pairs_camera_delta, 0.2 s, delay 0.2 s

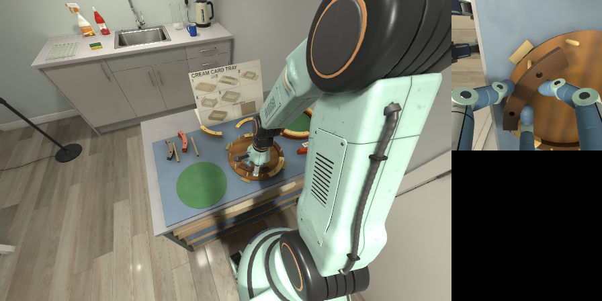R 126 75 708, 0 60 80, 14 -79 60, 33, tips 0 -25 147, 20 13 146, -21 13 146. Base. Head -22 53. Camera 696, 0 -60 -80

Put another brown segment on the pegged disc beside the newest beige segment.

position x=+7 y=+11 z=+2 grip=-3 thumb thumb_x=+0 thumb_y=+3 thumb_z=+0 index index_x=-1 index_y=-1 index_z=+0 middle middle_x=+0 middle_y=-1 middle_z=+0 | base forward=+0 left=+0 turn_left=+0.0
